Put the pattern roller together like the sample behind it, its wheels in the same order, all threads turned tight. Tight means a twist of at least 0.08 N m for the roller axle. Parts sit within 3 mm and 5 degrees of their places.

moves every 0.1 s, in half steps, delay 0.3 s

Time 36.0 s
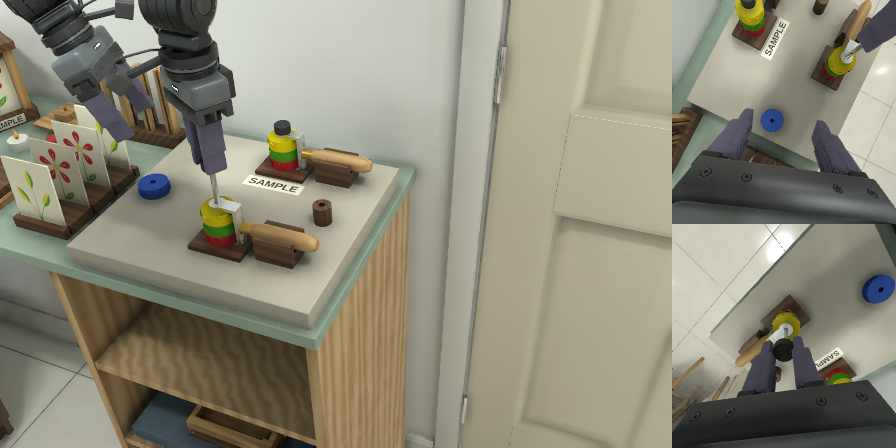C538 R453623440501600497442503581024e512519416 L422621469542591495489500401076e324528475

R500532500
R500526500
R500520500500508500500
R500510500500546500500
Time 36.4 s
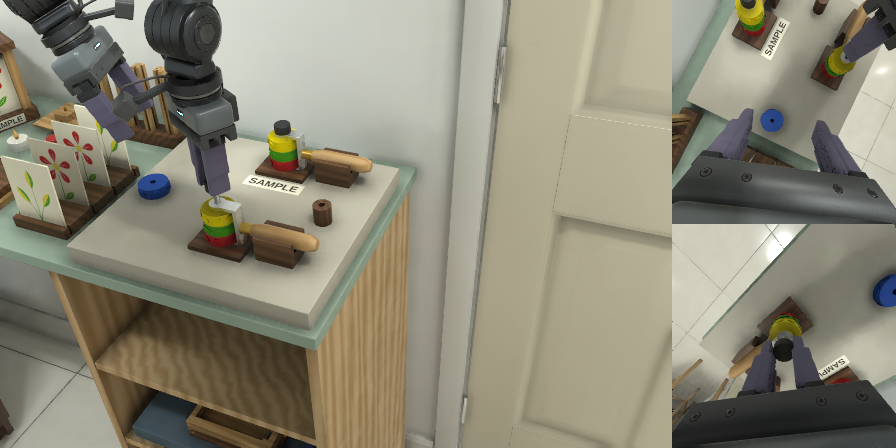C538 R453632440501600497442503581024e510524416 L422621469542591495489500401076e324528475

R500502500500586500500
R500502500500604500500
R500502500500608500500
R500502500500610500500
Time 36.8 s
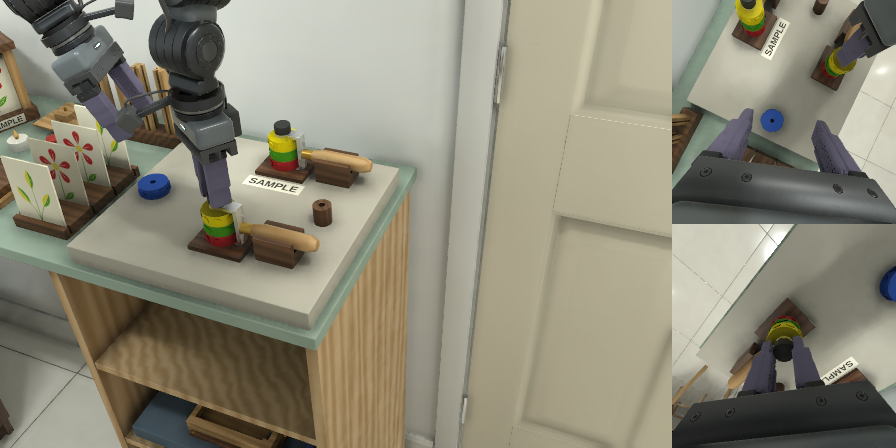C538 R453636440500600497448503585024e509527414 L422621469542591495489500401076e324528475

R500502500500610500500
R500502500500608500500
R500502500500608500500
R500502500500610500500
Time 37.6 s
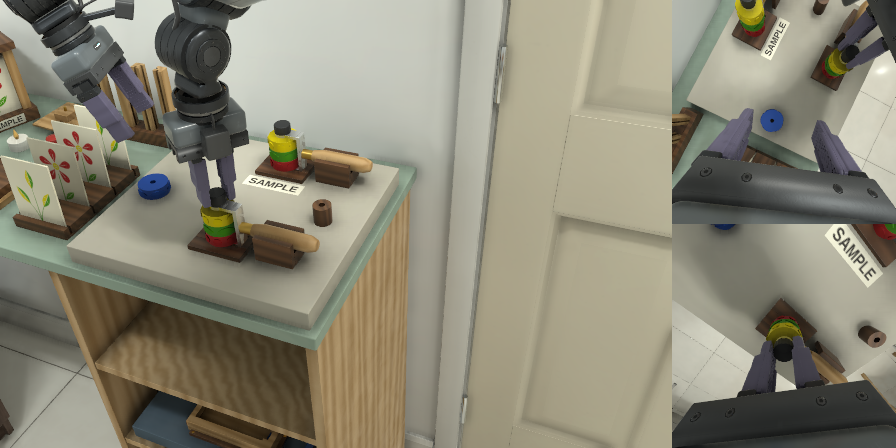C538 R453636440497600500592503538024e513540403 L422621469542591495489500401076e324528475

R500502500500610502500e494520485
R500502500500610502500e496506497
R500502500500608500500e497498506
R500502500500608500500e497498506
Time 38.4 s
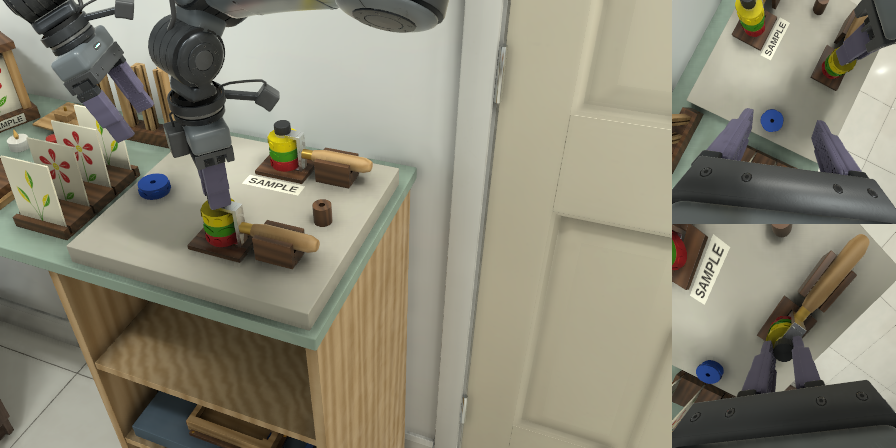C538 R453636440500600503530503405024e511547398 L422621469542591495489500401076e324528475

R500502500500608500500e496490514
R500502498500608500500e496492512
R500502498500610500500e498490514
R500502498500610500500e498488514
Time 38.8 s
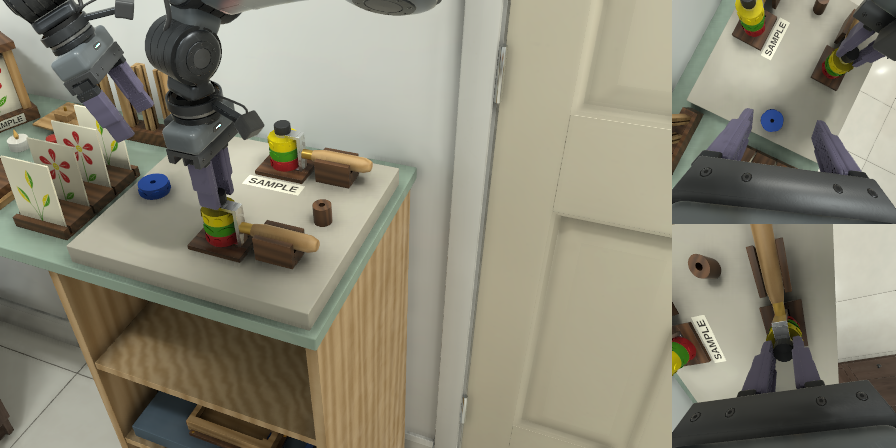C538 R453636440502600502449503414024e510544401 L422621469542591496489500401076e324528475

R500502500500608500500e497496506
R500502500500608500500
R500502498500600500500
R500502498500562500500
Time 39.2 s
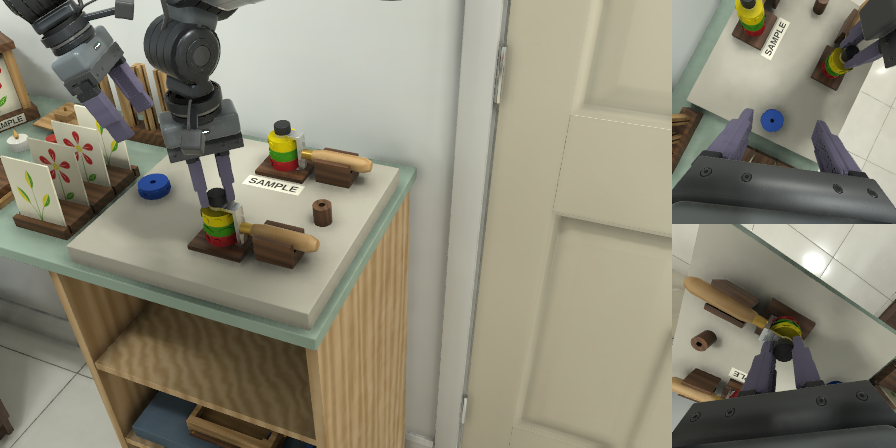C538 R453636440503600500402503480024e510542404 L422621469542591495489500401076e324529475

hold
hold
hold
R500502498500500500515
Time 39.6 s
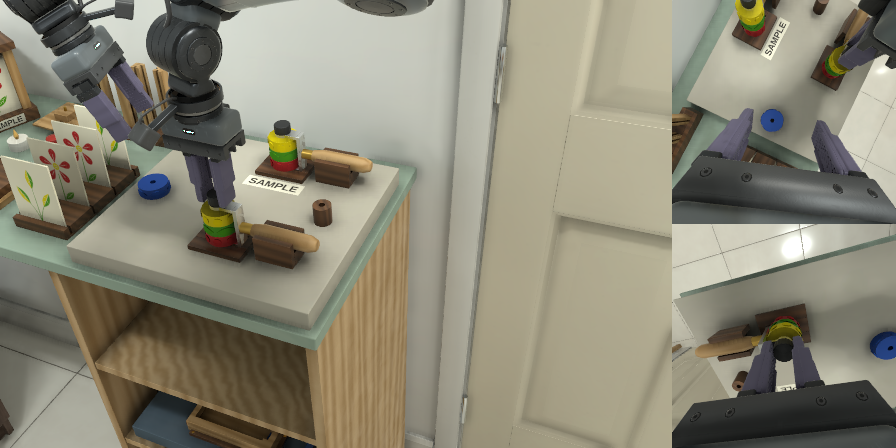C538 R453636440502600498411503546024e509545402 L422621469542591495489500401076e324528475

hold
hold
hold
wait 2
R500498502500474500500e503488508
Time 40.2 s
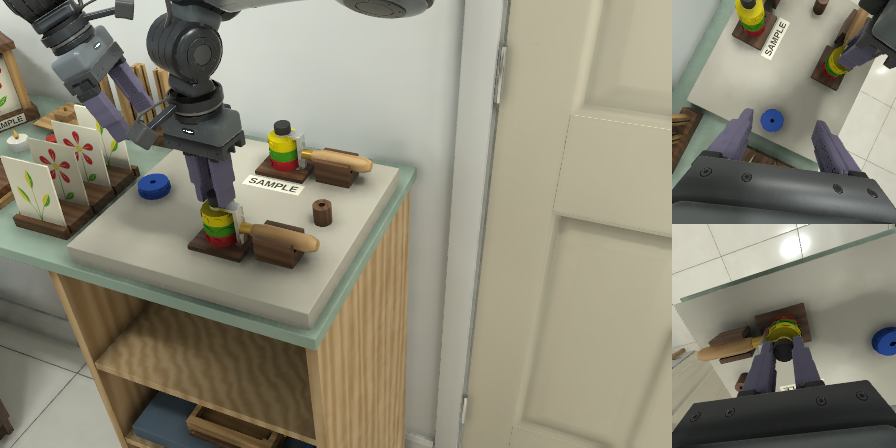C538 R453636440502600498412503548024e509545402 L422621469542591495489500401076e324528475

R500498502500430500500
R500498502502400502500
R500500500502392502500e510472516
R502500500500392502500
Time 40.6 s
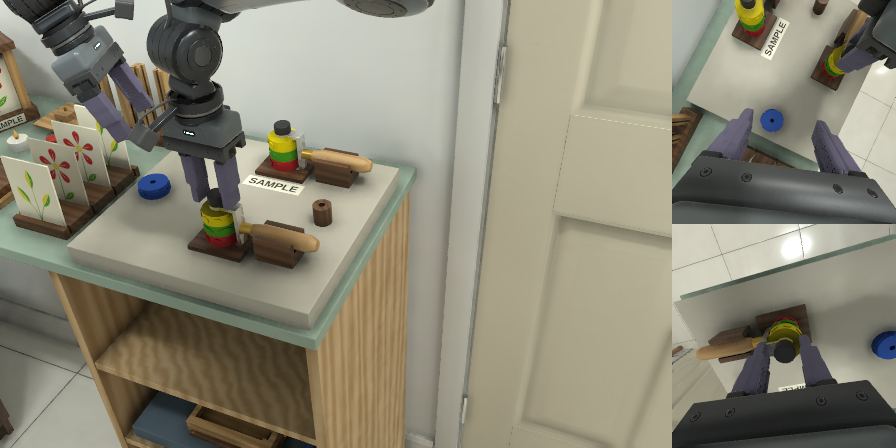C538 R453636440502600498408503540039e509544402 L422621469542591495489500401076e324528475

R500498502500392502500
R498498502500392502500
R500500500498390502500e501468522
R500500500498390502500
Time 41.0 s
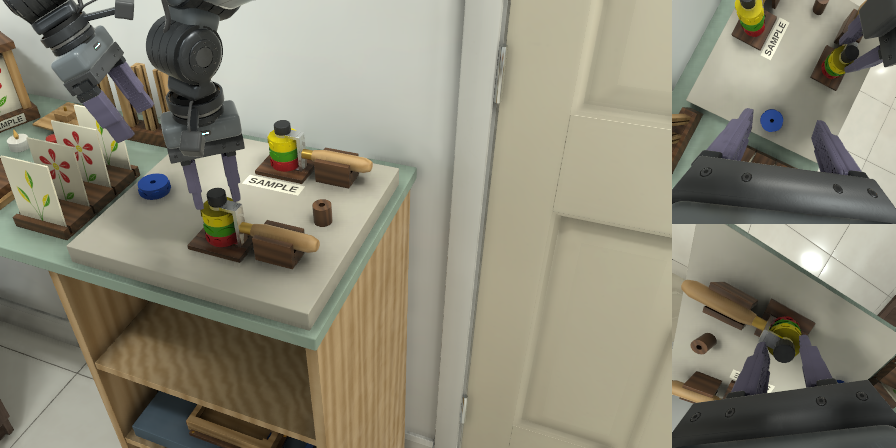C538 R453636440502600500407502463039e511538406 L422621469542591495489500401076e324528475

R500498500500392502500
R500500500500392500500e497466524
R500500500500392500500
R500498500500392500500
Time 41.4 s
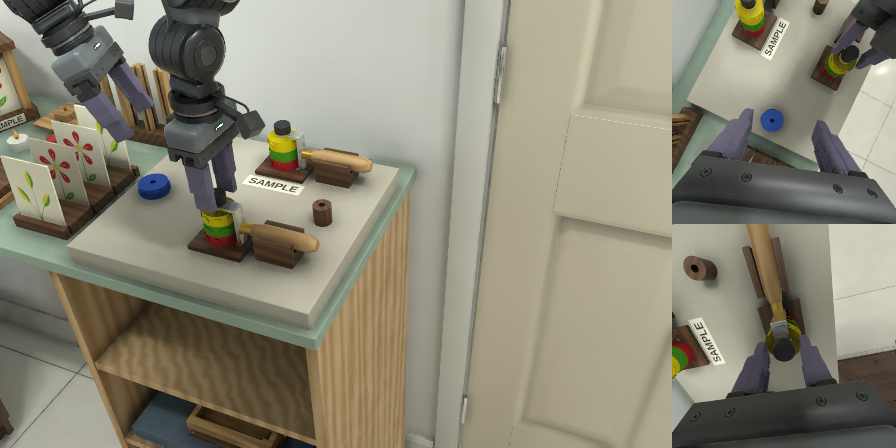C538 R453636440500600500466500406039e511532410 L422621469542591496489500401076e324528475

R500500500500392500500
R500500500500392500500e484466526
R500500500500392500500
R500500500500390500500
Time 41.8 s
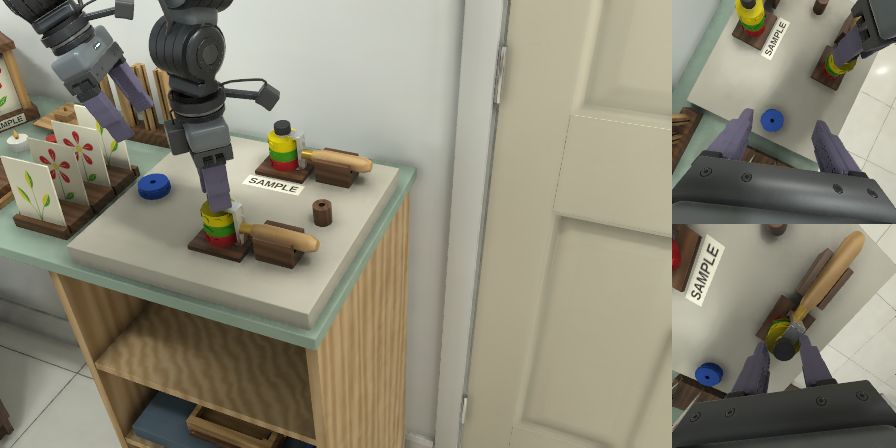C538 R453636440500600500547500412039e509525415 L422621469542591496489500401076e324528475

R500500500500392502500e495484509
R500498500500392502500e505502497
R500500498500392500500e503504496
R498500500500392500500e498498502
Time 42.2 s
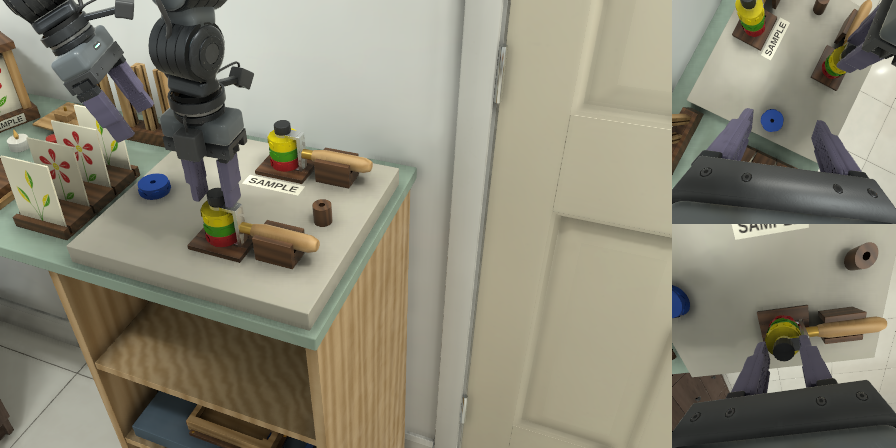C538 R453636440500600500597500476039e506518421 L422621469542591496489500401076e324528475

R500500502500390500500e500500500
R502500500500416500500
R500500500500462500500
hold
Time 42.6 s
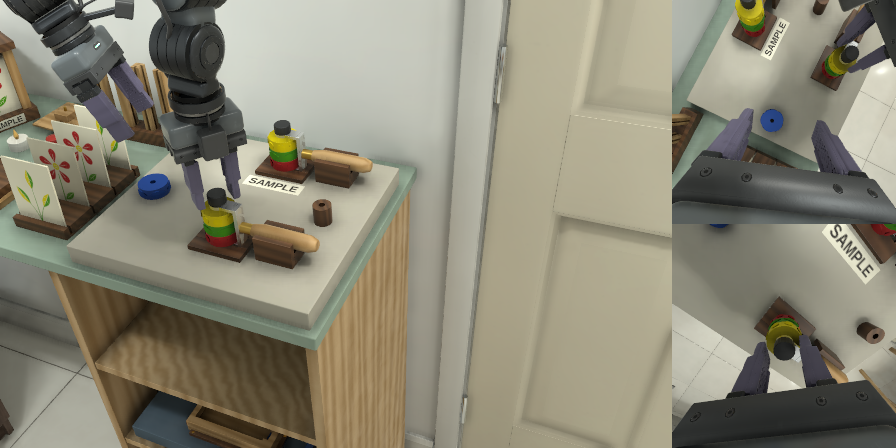C538 R453636440500600500583500555039e506518421 L422621469542591496489500401076e324528475

hold
R502500498500500500461
hold
R500500500
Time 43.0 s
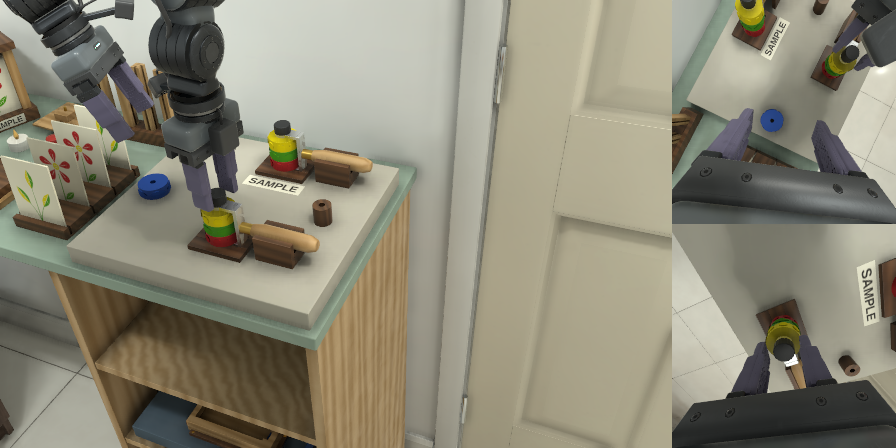C538 R453636440500600500556500583039e505517421 L422621469542591495489500401076e324528475

hold
hold
hold
hold
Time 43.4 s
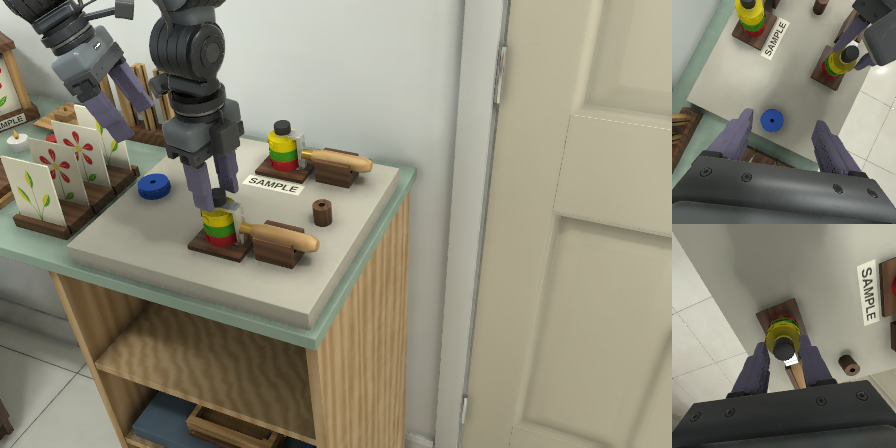C538 R453636440500600500556500583039e505517421 L422621469542591495489500401076e324528475

hold
R500502500500526500500
R500502500500570500500
R500502500500598500500
R500502500500608500500
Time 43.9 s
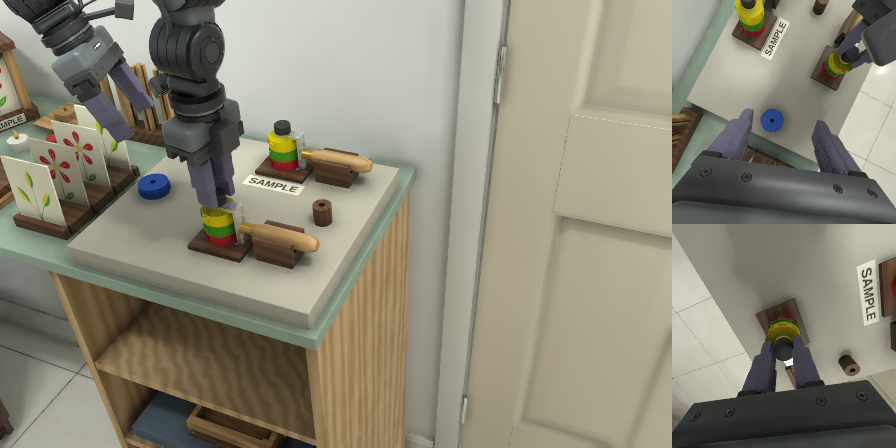C538 R453636440500600500556500583024e505517421 L422621469542591495489500401076e324528475

R500502500500610500500
R500502500500610500500
R500502500500608500500
R500502500500608500500e507528479
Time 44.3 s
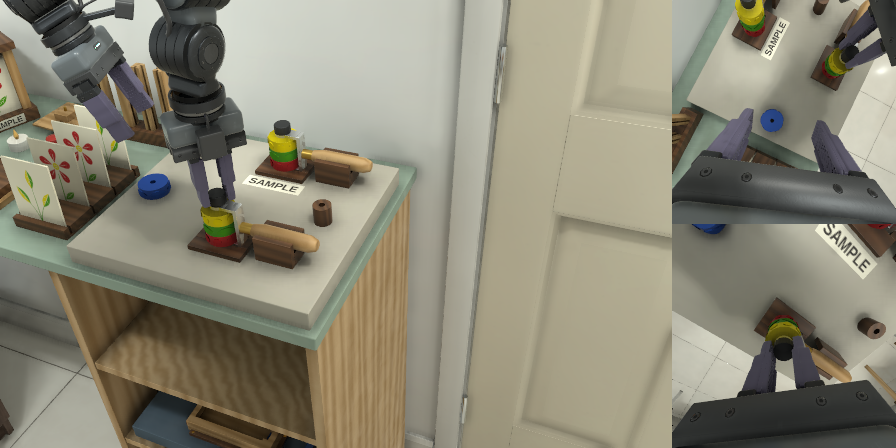C538 R453636440500600500595500531024e509524417 L422621469542591495489500401076e324528475

R500502500500608500500
R500502500500608500500
R500502500500610500500
R500502500500610500500
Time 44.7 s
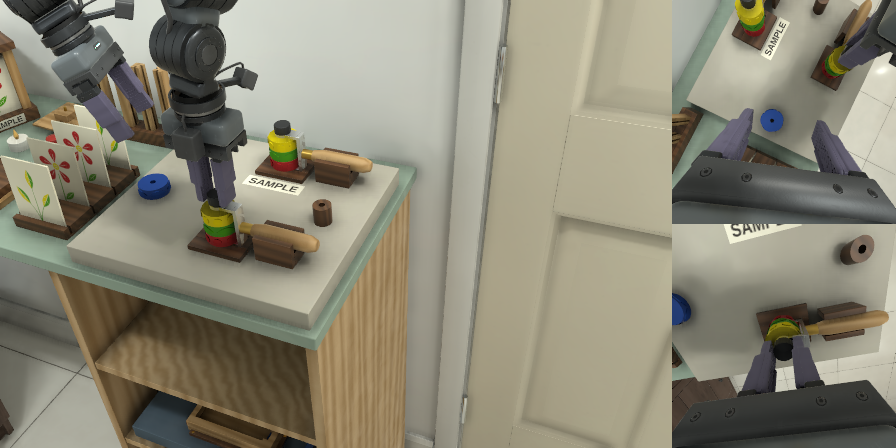C538 R453636440500600500586500450024e511531411 L422621469542591495489500401076e324528475

R500502500500608500500e499526482
R500502500500608500500
R500502500500608500500
R500502500500608500500
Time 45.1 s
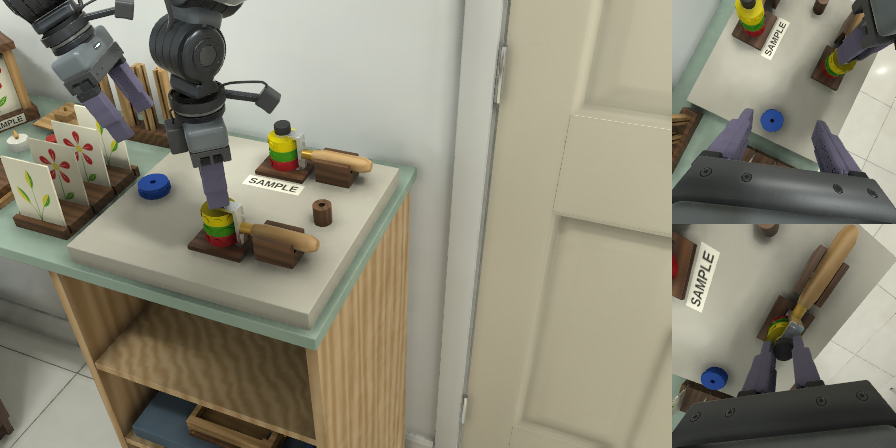C538 R453636440500600500520500402024e511538406 L422621469542591495489500401076e324528475

R500502500500608500500e498514488
R500502500500610500500e498502498
R500502500500610500500e499496504
R500502498500608500500e500502500
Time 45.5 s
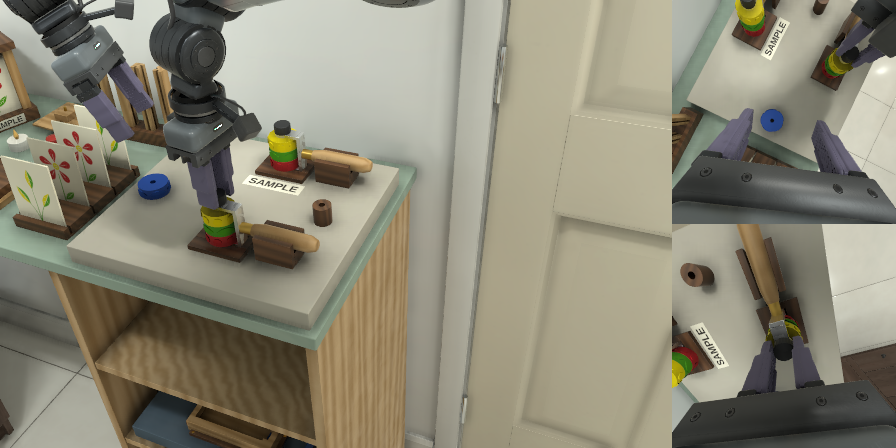C538 R453636440500600500441500419024e511544401 L422621469542591495489500401076e324529475

R500502500500608500500
R500502500500608500500
R500502500500584500500
R500502500500540500500
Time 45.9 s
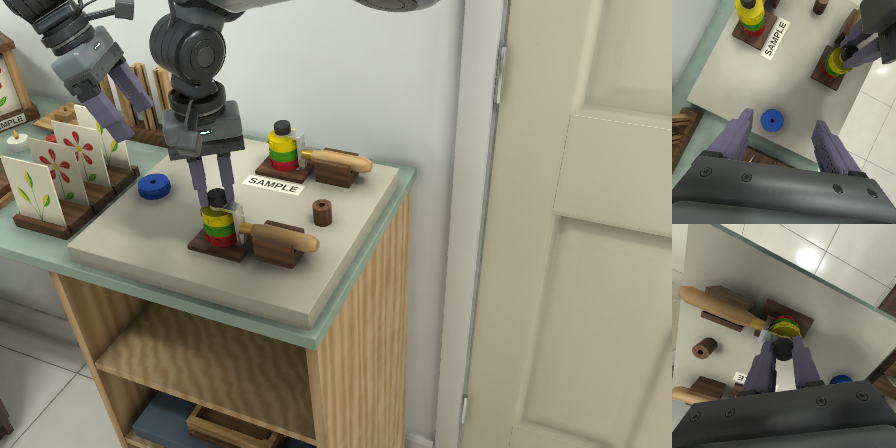C538 R453636440500600500402500479024e511544401 L422621469542591495489500401076e324529475

hold
hold
R500502498500498500515
hold
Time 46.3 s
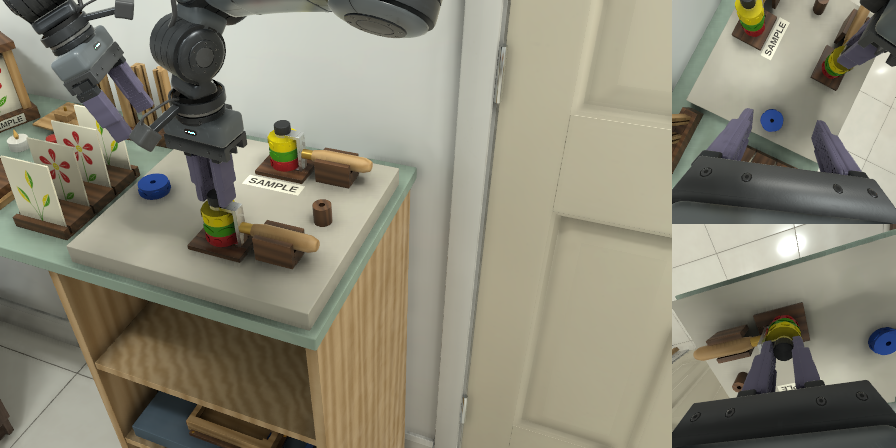C538 R453636440500600500412500547024e510548398 L422621469542591495489500401076e324529475

hold
hold
hold
hold
R500500502500492500500
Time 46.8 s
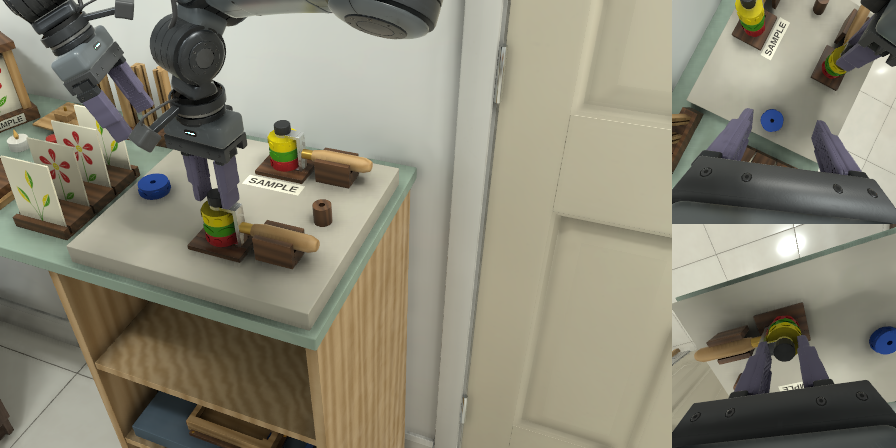C538 R453636440500600500412500547039e510548398 L422621469542591495489500401076e324529475

R498500502500454500500
R498498500500412500500e505476519
R500498500500394500500
R502500500500392500500
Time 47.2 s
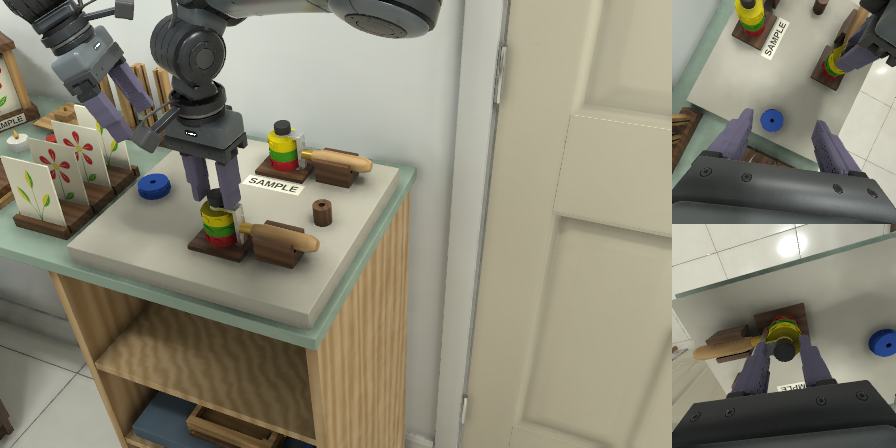C538 R453636440500600500408500540039e510548398 L422621469542591495489500401076e324529475

R500500500500392500500
R498498500500392500500e502470525
R500498502500392500500
R500500502500392500500
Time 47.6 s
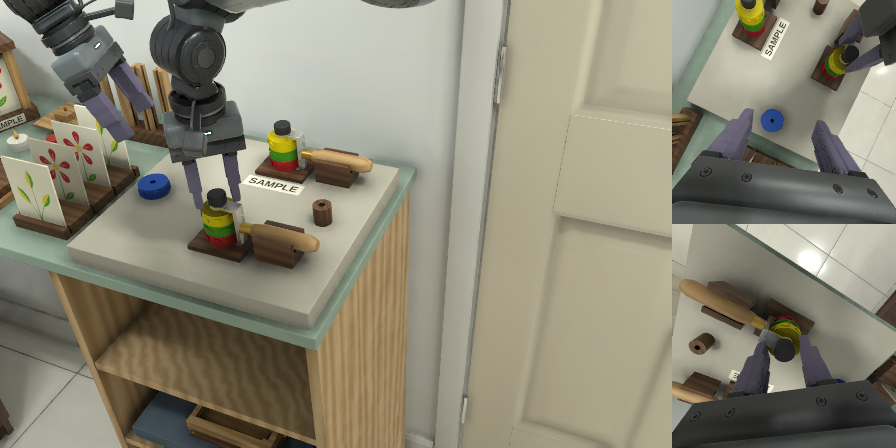C538 R453636440500600500407500463039e511543402 L422621469542591495489500401076e324528475

R500500498500392500500
R500500498500392500500e499468524
R500500500500392500500
R500500502500390500500
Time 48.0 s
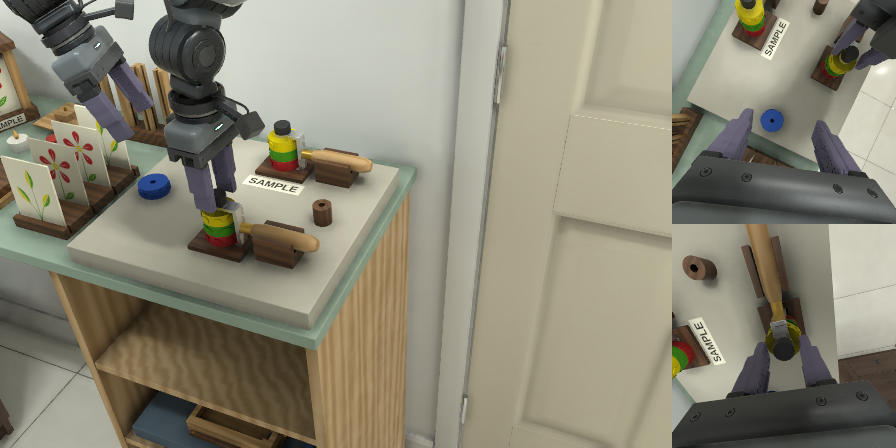C538 R453636440500600500466500406039e511537407 L422621469542591495489500401076e324528475

R500500500500390500500
R500498500500392500500e490468525
R500498500500392500500
R500500500500392500500
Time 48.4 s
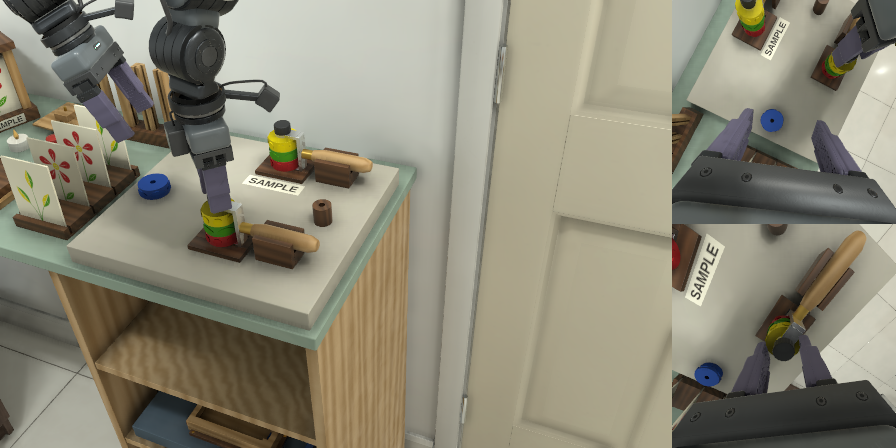C538 R453636440500600500547500412039e511530412 L422621469542591495489500401076e324528475

R500502500500392500500e484466526
R500500500500392500500
R500498502500392500500e492480513
R500500500500392500500e497490506
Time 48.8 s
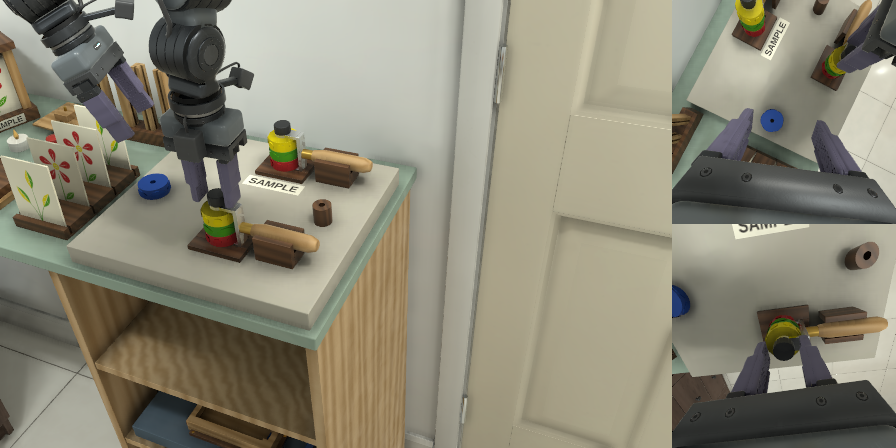C538 R453636440500600500597500475039e508523417 L422621469542591495489500401076e324528475

R500500498500392500500e497494504
R500500500500398500500e503504496
R500500500500436500500
hold
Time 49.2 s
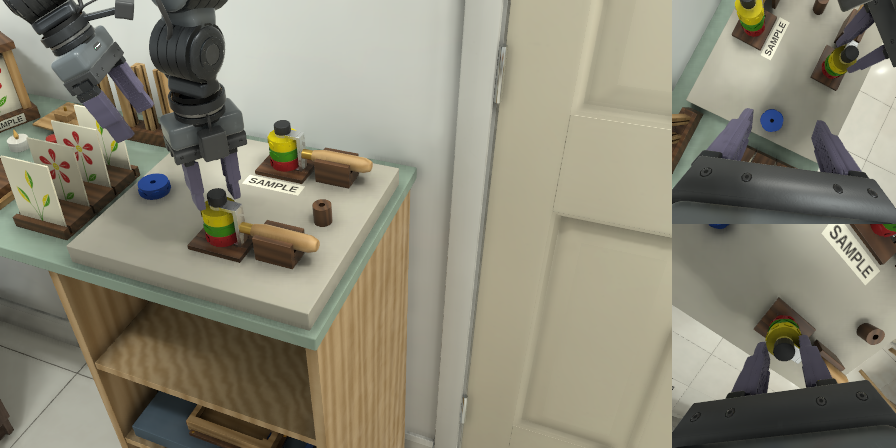C538 R453636440500600500583500555039e506518421 L422621469542591495489500401076e324529475

hold
R500500500500500500461
hold
hold
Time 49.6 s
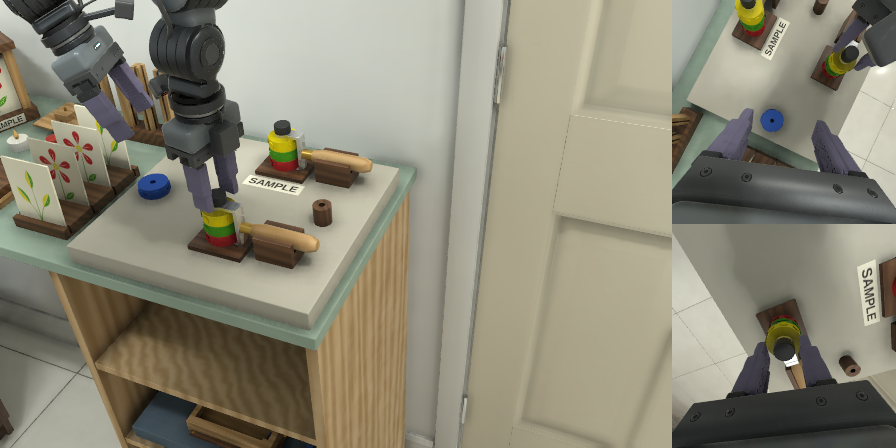C538 R453636440500600500556500583039e506518420 L422621469542591495489500401076e324528475

hold
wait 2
R500500500500508500500
R500500500500546500500
R500502500500588500500
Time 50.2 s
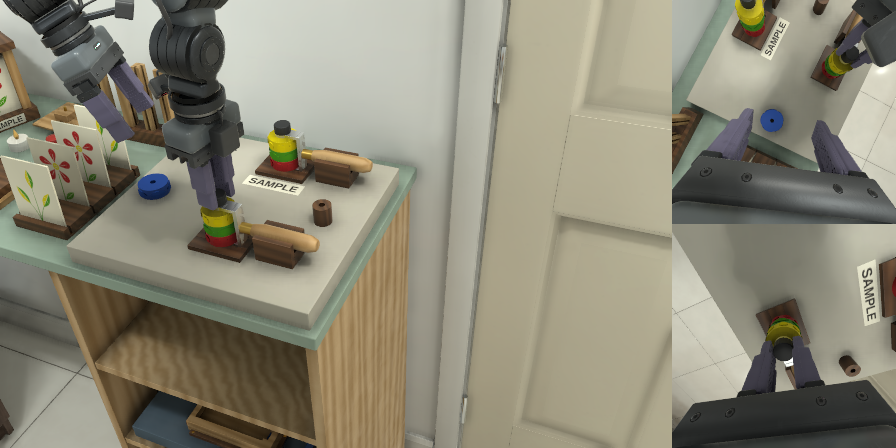C538 R453636440500600500556500583024e506518420 L422621469542591495489500401076e324528475

R500502500500606500500
R500502500500608500500
R500502500500610500500
R500502500500608500500
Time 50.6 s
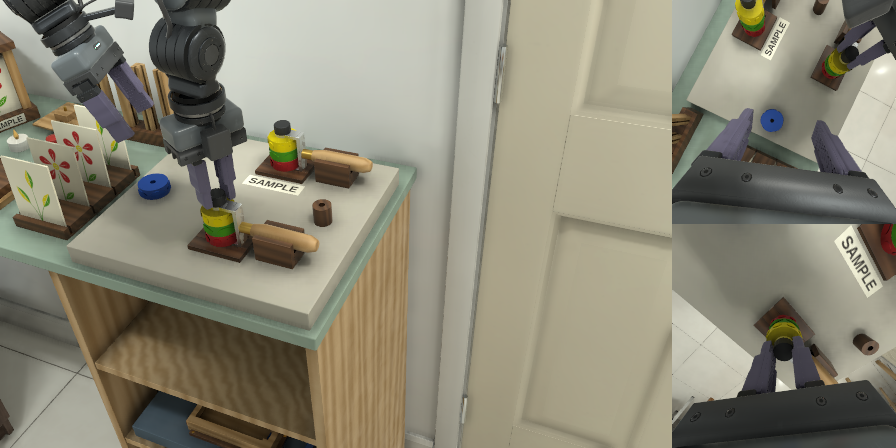C538 R453636440500600500587500550024e508522418 L422621469542591495489500401076e324528475

R500502500500608500500
R500502500500608500500
R500502500498608500500
R500502498498610500500e501526482
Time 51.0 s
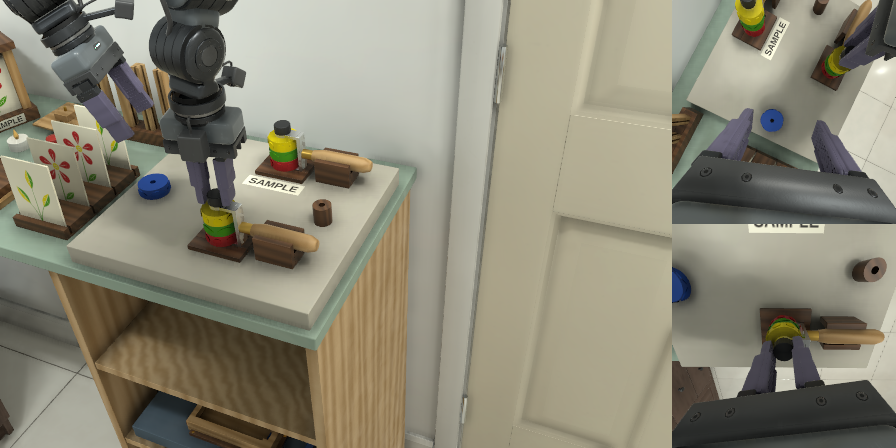C538 R453636440500600500595500469024e511530412 L422621469542591495489500401076e324528475

R500502498500610500500
R500502498500608500500
R500502498498608500500
R500502500498608500500
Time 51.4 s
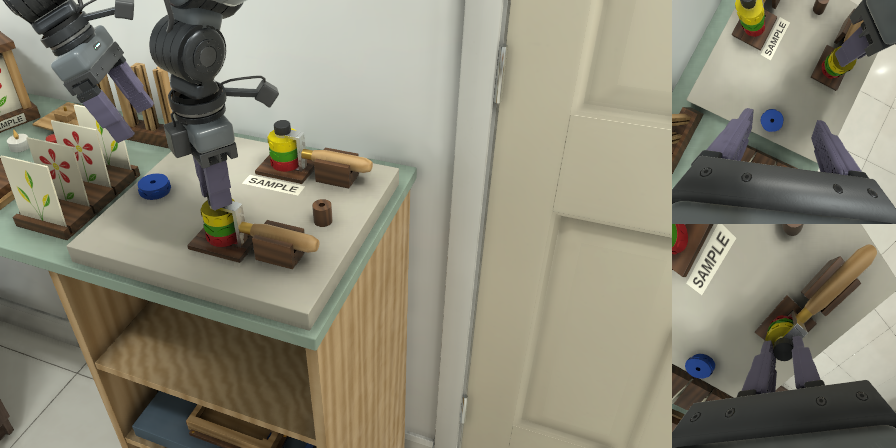C538 R453636440500600500540500408024e511536407 L422621469542591495489500401076e324528475

R500502498500608500500
R500502498500608500500e499510492
R500502498500608500500e500500500
R500502500498608502500e500500500
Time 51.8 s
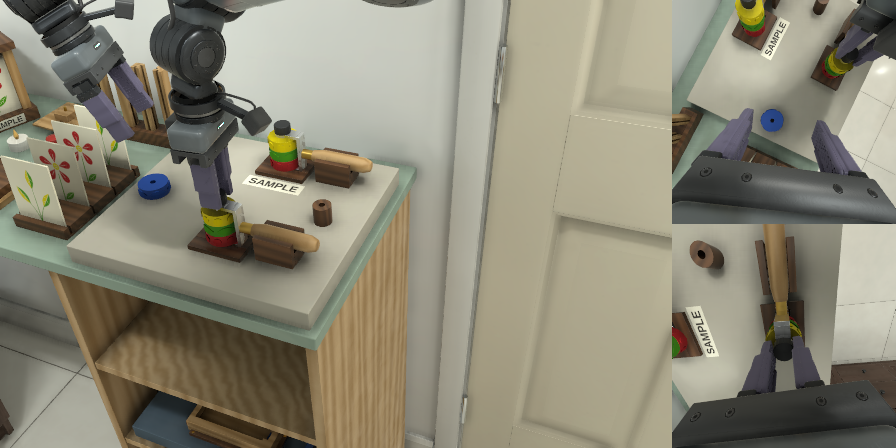C538 R453636440500600500459500409024e511543402 L422621469542591495489500401076e324528475

R500502500500610502500e500502498
R500502498500610500500e502496502
R498502498500608500500
R500502498500600500500e496514487
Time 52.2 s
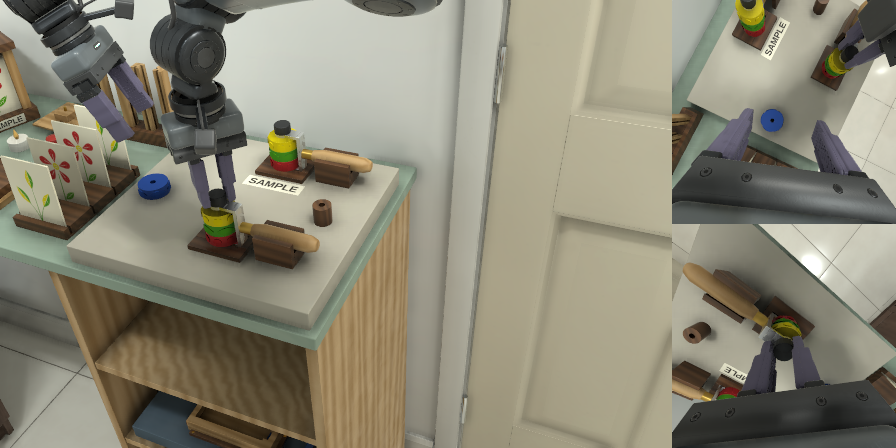C538 R453636440500600500405500469024e510544401 L422621469542591496489500401076e324528475

R500502498500562502500
R500500500500522502500
hold
hold
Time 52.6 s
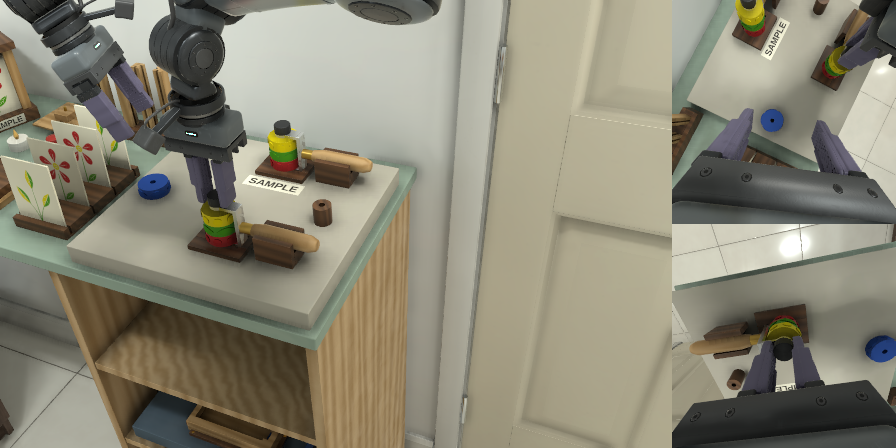C538 R453636440500600500410500543024e510546400 L422621469542591496489500401076e324528475

R500500500500498500515
hold
hold
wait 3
R498500500500494500500
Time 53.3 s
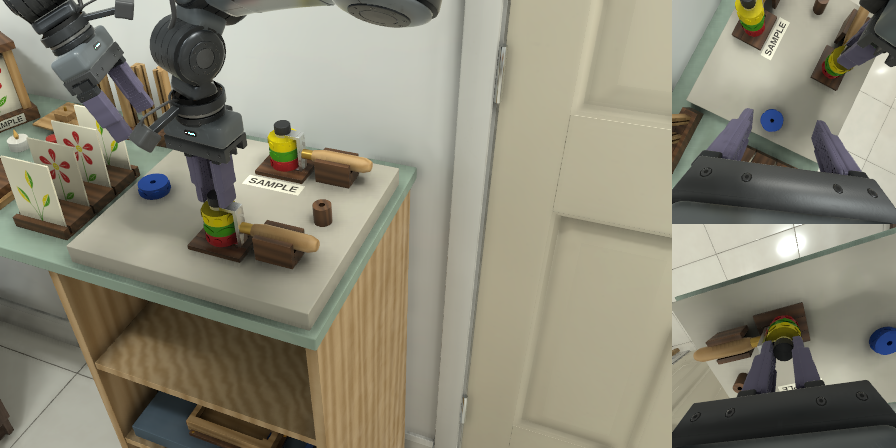C538 R453636440500600500412500547025e510546399 L422621469542591495489500401076e324528475

R500500500500454500500
R500500500500412500500
R500500500500396500500
R500500500500392500500e504472525
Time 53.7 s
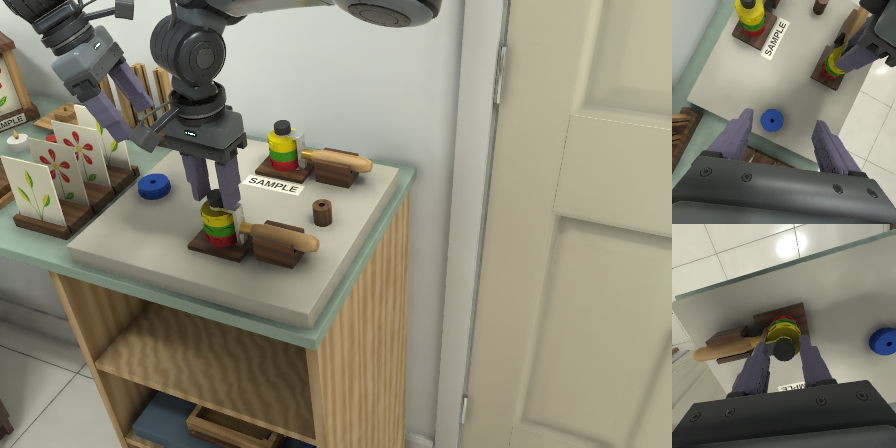C538 R453636440500600500411500545039e510546399 L422621469542591495489500401076e324528475

R500500500500390500500
R500498502500392500500
R500498500500392500500
R500500500500392500500e499468524
